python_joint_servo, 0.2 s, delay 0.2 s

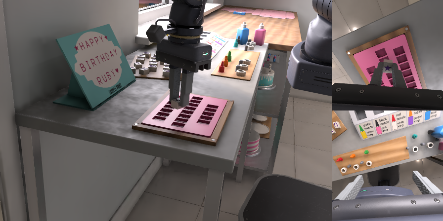R joints -27 13 4 105 -19 73 38, 365 -95 270, 0 0 -100, 0 -100 0, 110. L joints 44 30 -19 86 -1 47 15, 305 610 61, 0 0 -100, 96 -29 0, 19. Torso joints 491. Camera 16 1236 322, 42 -82 -39, -88 -48 6
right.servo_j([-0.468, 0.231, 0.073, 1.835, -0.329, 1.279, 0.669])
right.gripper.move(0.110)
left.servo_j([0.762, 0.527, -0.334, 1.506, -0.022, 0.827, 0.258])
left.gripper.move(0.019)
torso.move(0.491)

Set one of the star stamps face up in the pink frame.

left.servo_j([0.860, 0.570, -0.170, 1.411, -0.125, 0.874, -0.337])
left.gripper.move(0.013)
